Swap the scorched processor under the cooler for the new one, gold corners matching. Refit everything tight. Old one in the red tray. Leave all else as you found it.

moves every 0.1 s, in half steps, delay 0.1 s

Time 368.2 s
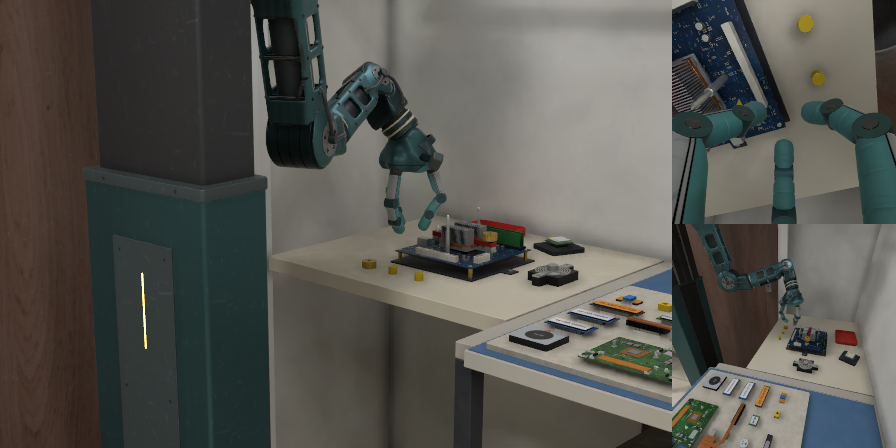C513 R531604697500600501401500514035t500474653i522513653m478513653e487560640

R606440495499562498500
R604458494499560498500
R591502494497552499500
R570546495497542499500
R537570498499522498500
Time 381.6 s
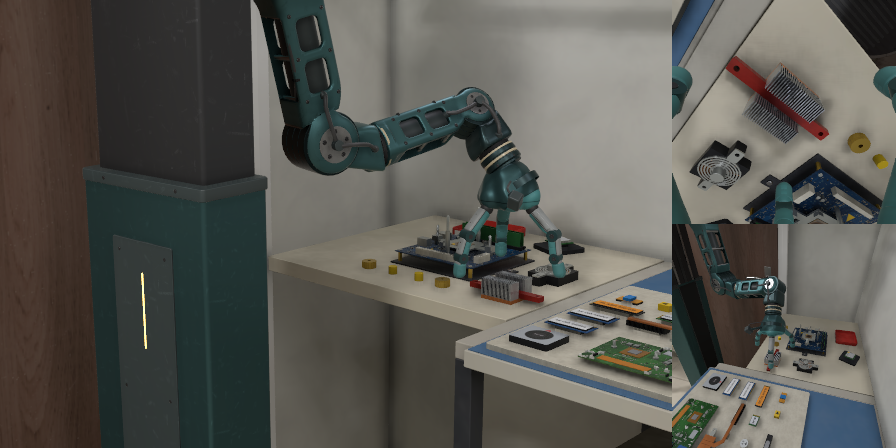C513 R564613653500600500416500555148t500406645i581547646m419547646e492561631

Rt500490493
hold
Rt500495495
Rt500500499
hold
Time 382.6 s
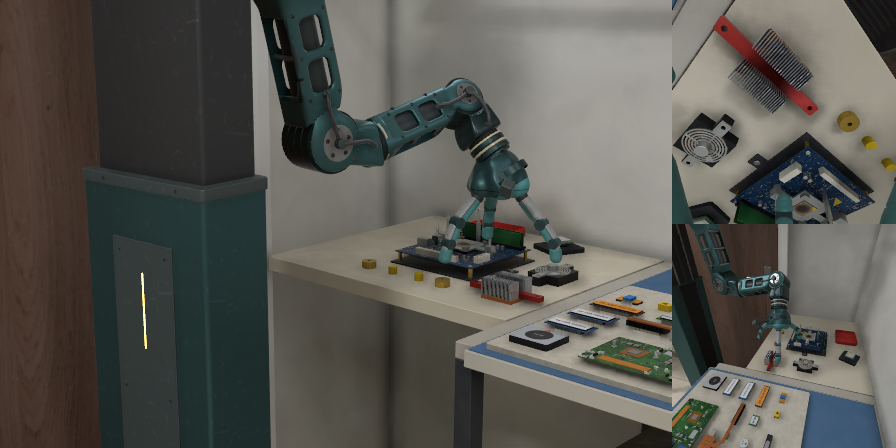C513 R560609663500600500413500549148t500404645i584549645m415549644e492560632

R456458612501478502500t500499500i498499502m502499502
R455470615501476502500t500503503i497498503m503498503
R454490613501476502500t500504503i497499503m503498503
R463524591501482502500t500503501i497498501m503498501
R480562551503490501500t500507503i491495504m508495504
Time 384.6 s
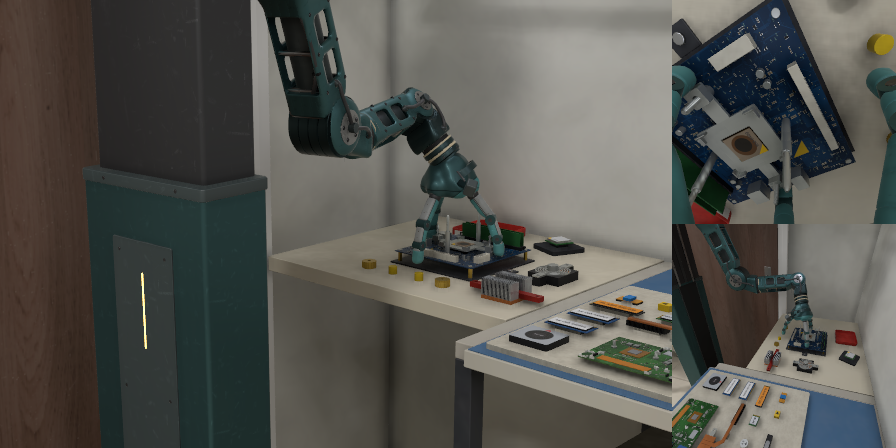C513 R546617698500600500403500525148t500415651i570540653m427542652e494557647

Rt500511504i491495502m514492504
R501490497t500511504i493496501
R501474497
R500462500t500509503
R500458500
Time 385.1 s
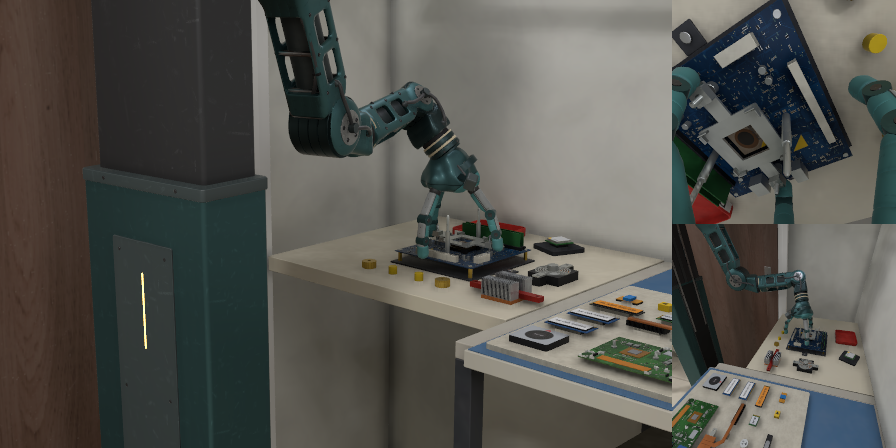C513 R546614698500600500403500525140t500417653i559534656m427542652e494557647

R499446498
R499426498
R504420480
R511430446
R516462412
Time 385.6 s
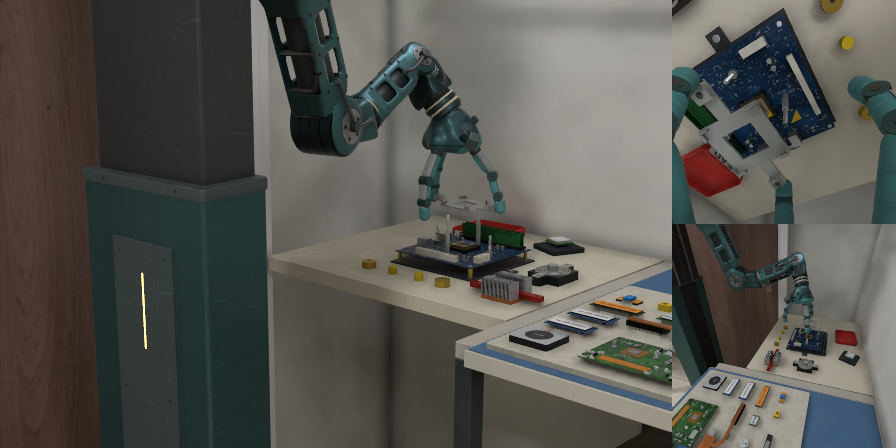C513 R547596694500600500403500525139t500417653i559534656m428541652e494557647

R520506392
R523538382500502500500
R521548383
R521552387
R520554392
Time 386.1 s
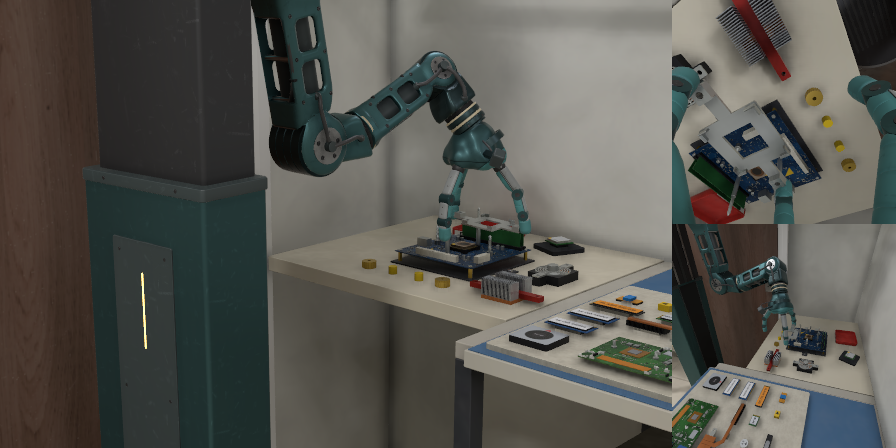C513 R553601665500600501403500526139t500417653i559534656m428541652e487561631

R518554403
R515550425
R509542452m513491503
R504532482m513491503
R499522498m512491503
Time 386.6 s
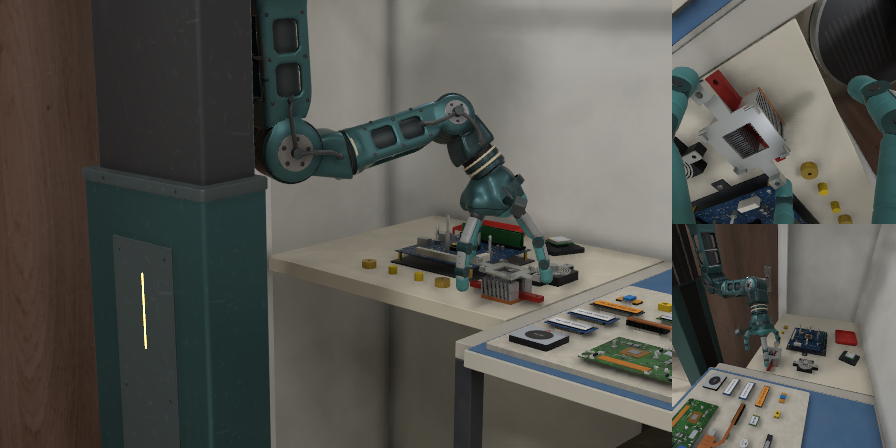C513 R557614644500600501403500526139t500416653i559534656m429541652e479562623

R498510501m511491504
Rm511491504
Rt501510503m511491504
Rt501510503m511491504
Rt500505501m506496502
R498504501t500499500m501500500
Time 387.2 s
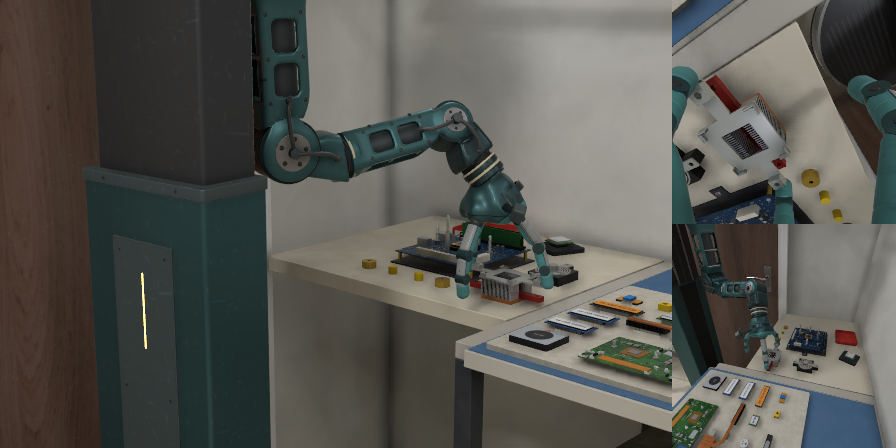C513 R557616644501600500403501526139t500416652i559534656m429541652e478562623

Ri501501500m499500500
Rt500499500i502501500m499501500
Rt500499500i503502500m498501500
Rt500498500m498501500
R501492502t500494496i512507496m494503497
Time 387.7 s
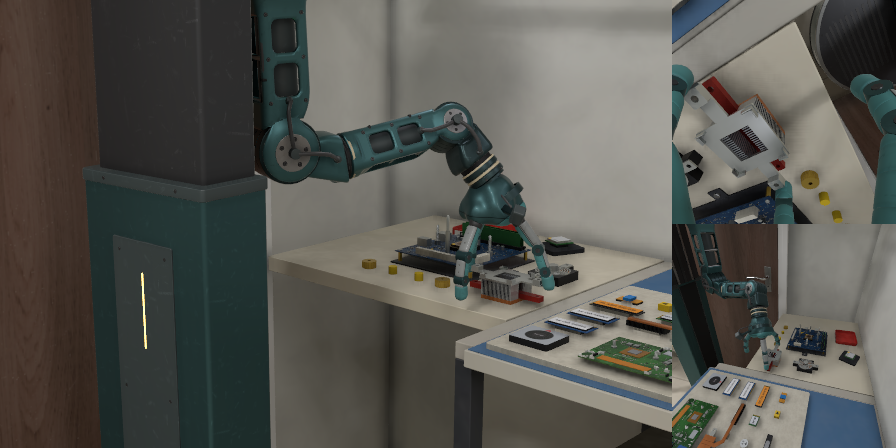C513 R556617644500600500403500526146t500412652i561535656m426543651e478562623

R501480502t500496497i514508494
R500472500i513508494
R500472500i508505496
R500480500i505503498
Rt500501500
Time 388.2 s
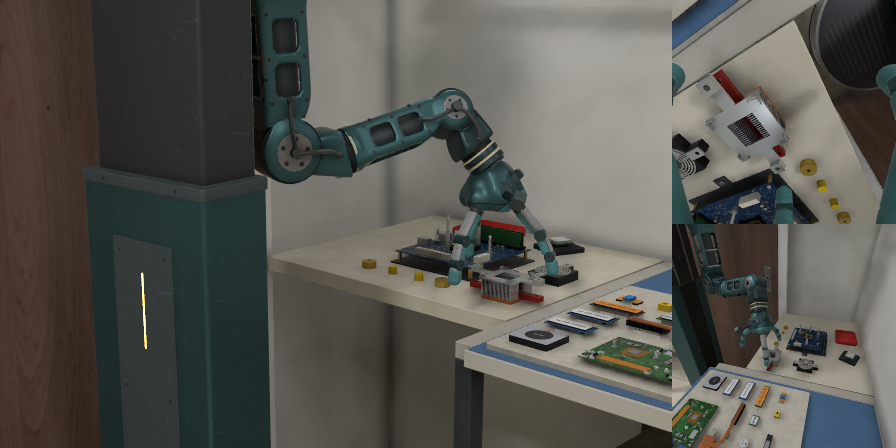C513 R557611645500600500403500526148t500408648i577544650m421546648e479562623

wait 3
Rm501500500
Rt500502501i498499501m502499501
Rt500504503i496498502m504498503
Rt500506503i495497503m505497503
Rt500505503i496497503m505497503
hold
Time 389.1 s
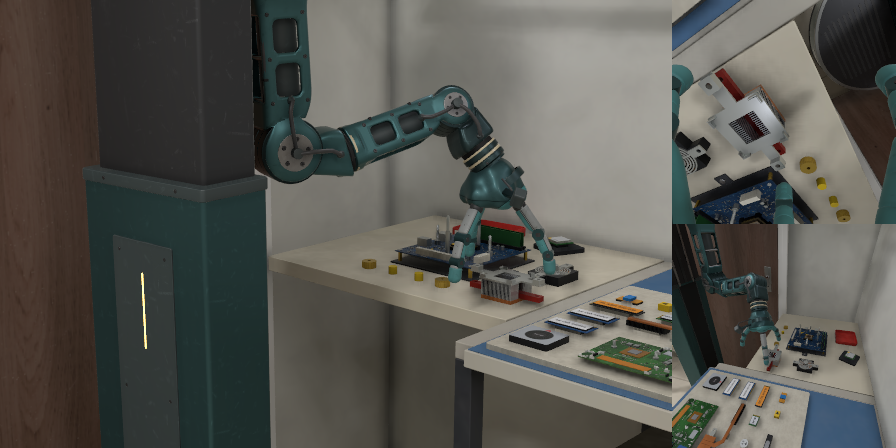C513 R557610645500600500403500526148t500413651i576544651m424544651e479562623

hold
hold
hold
R499496511498496501500t500506500i495497500m505497500
R500492525498492501500t500511500i490494500m510494500
R500488538500488500500t500510500i490494500m510494500
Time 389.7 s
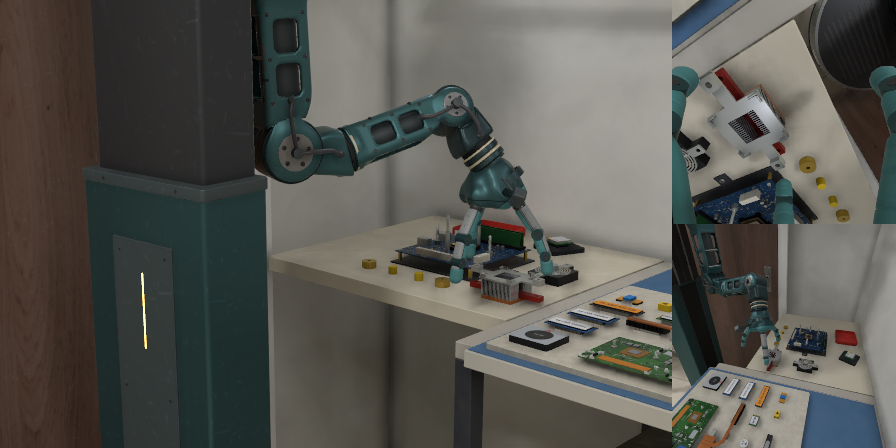C513 R556610645500600500403500525148t500417653i572541653m429541653e480562623

R498486549500484500500t500508500i491495500m510494500
R497484560500478500500t500506500i491495500m510494500
R498482568503476501500t500506500i491495500m510494500
R497480571503476501500t500506500i491495500m510494500
R495480572500476500500t500507500i491495500m510494500
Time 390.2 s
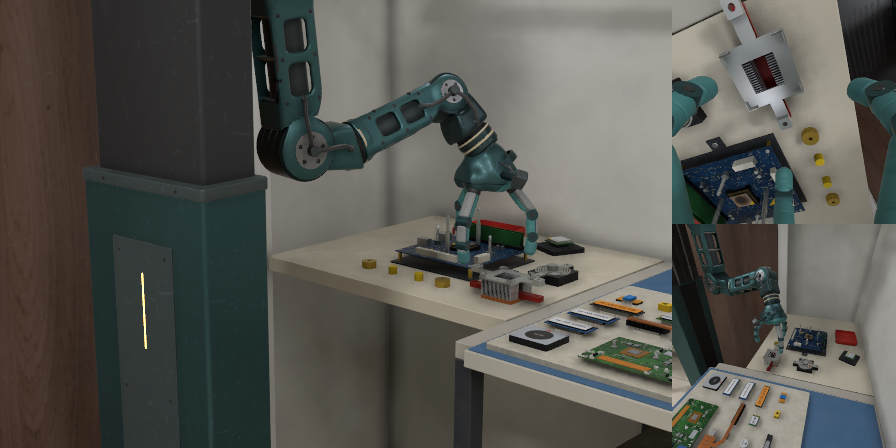C513 R556606660500600500400500508113t500432653i556532653m446531653e484562626

R497480573500474500500t500508500i491495500m510494500
R497480573500474500500t500508500i491495500m510494500
R497482573500476500500t500508499i490494499m510494494
R497482571503476501500t500508499i490494495m510494490
R497482573503474501500t500508500i490494490m510494486
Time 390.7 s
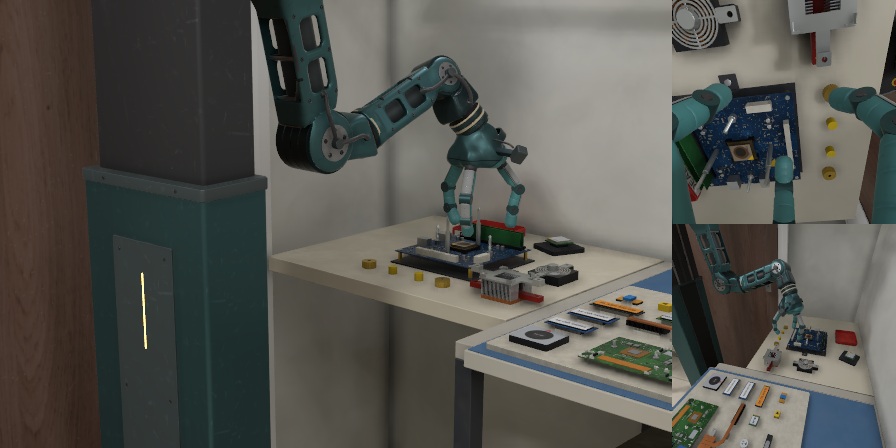C513 R555601679500600499401500484083t500444653i542524653m461522651e490560634

R497486573500474500500t500511498i489494485m510494489
R497496573500474500500t500512494i490494489m504498494
R497508571502476499500t500512490i497498494m503498498
R496532556502480499500t500512486i497498498
R498552537500486500500t500510492i498499499m501499499
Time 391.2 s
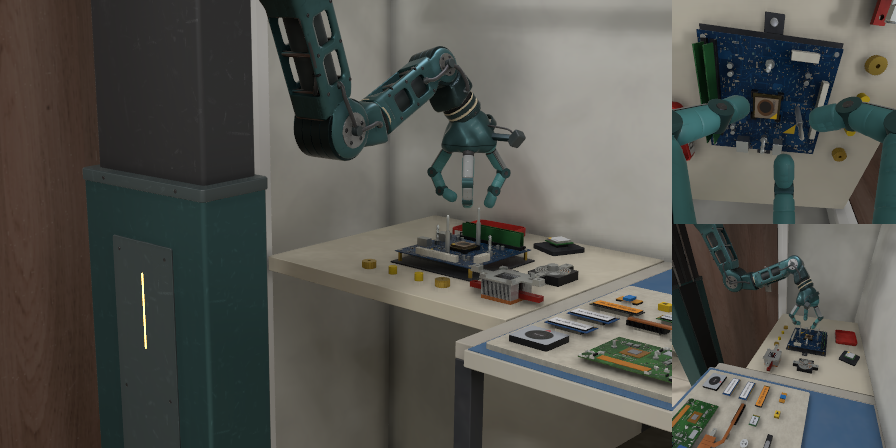C513 R554599697500600499407500463052t500459648i527516638m473515637e496558644

R500560519t500503501i495497498m504498498
R500558506t500495505i499500500m501500500
R499548498502500499500t500499498
R499538498t500503495
R500528500t500501497i499500500m501500500
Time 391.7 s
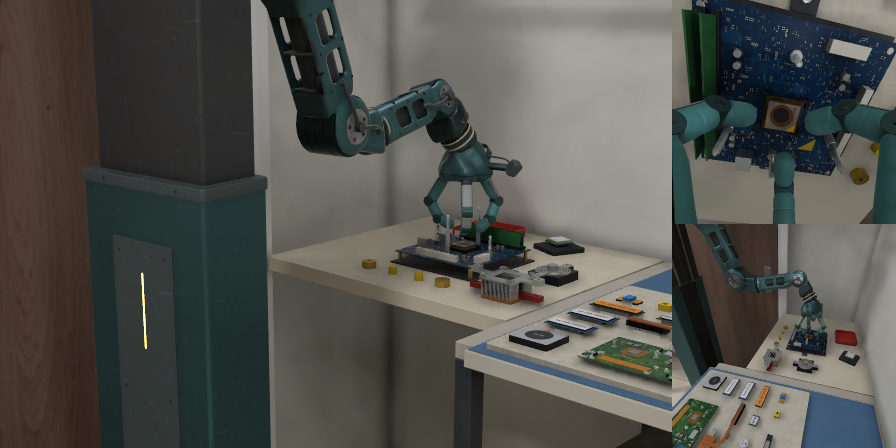C513 R554613705500600499411500455043t500466641i524514636m476514636e497557646

R500520500t500502498i496498498m504498498
R500514500t500502499i501500500m499500500
R500512500
R500508500
hold
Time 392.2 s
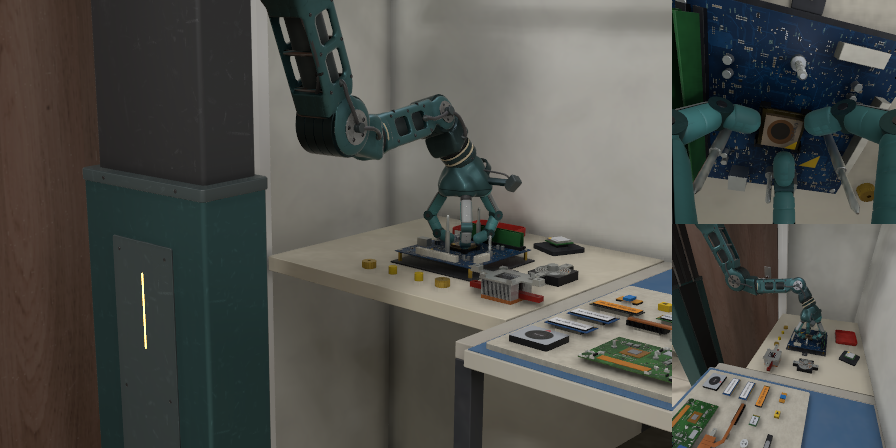C513 R554619705500600500410500455040t500471637i524514636m476514636e497557646

hold
Rt500503500i498499500m502499500
Rt500509500i493496500m507496500
Rt500501499i499499499m501499499
Rt500502498i496498498m504498498
Rt500502498i496498498m503498498
